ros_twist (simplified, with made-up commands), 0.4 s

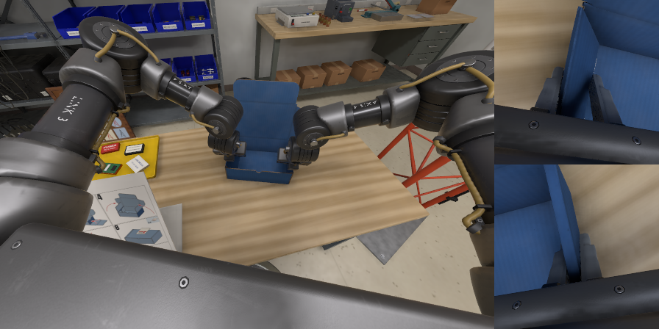R 551 -81 32, 47 3 -88, 5 -100 0, 10. L 542 142 47, 50 4 -87, 7 -100 0, 33. Base. Head 10 54. Camera 120 12 560, 59 10 -80, 17 -98 0

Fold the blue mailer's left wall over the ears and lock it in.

right_twist: {linear: {x: 0.000, y: 0.000, z: 0.000}, angular: {x: 0.00, y: 0.00, z: 0.00}}
right_gripper: {position: 0.009}
left_twist: {linear: {x: -0.001, y: 0.014, z: -0.009}, angular: {x: -0.01, y: 0.00, z: 0.00}}
left_gripper: {position: 0.000}
cmd_vel: {linear: {x: 0.000, y: 0.000}, angular: {z: 0.002}}
head: {pan: 0.00, tilt: 0.00}
